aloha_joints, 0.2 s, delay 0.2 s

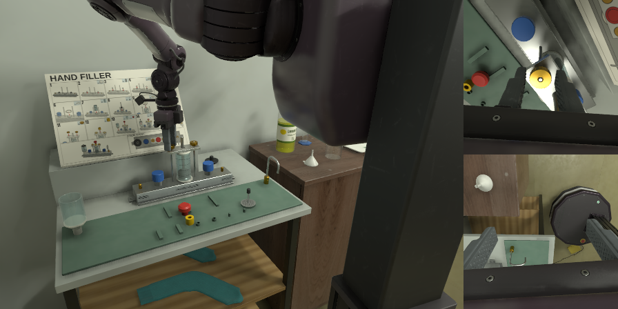R joints 152 58 -146 115 -79 26 -151, 420 -332 362, -1 0 -100, -96 -26 1, 110. L joints 105 37 -133 81 -58 17 -165, 550 282 173, 0 0 -100, 87 -50 0, 35. Torso joints 841. Camera -404 382 531, 88 -28 -39, -31 -95 1
[1.835, 0.643, -2.321, 1.418, -1.012, 0.294, -2.887, 0.32, 2.648, 1.018, -2.547, 2.007, -1.381, 0.450, -2.636, 1.00, 0.841]

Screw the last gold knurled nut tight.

[1.802, 0.669, -2.254, 1.415, -1.057, 0.250, -2.609, 0.31, 2.648, 1.018, -2.547, 2.007, -1.381, 0.450, -2.635, 1.00, 0.841]
